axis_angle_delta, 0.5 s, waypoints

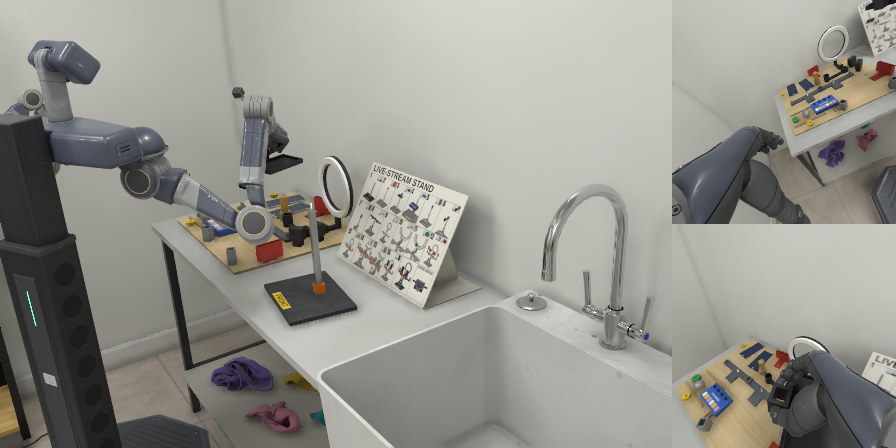R 440 -309 331, 13 57 -81, 98 -21 1, 25, tips 15 26 124, 23 66 125, 6 67 125, -10 42 56, -22 42 51. L 348 328 293, -8 -16 -98, -91 42 0, 96, tips 15 12 123, 21 -106 124, 4 -106 125, -12 -107 122, -28 -104 102. Base. Camera -1116 -1465 828, 80 48 -36, 49 -87 -8

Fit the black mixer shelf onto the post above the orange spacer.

right position: 0.4 -4.1 5.5; rotation: 0.01 0.00 -1.00 10.0; gripper: 1.1; thumb: 0.2 1.5 -0.5; index: -0.1 -0.7 -0.2; middle: -0.1 -0.9 -0.3; ring: 0.0 0.0 0.0; little: 0.0 0.0 0.0
left position: 0.0 0.0 0.0; rotation: 0.60 -0.72 0.35 0.3
base: 0.0 0.0 0.0
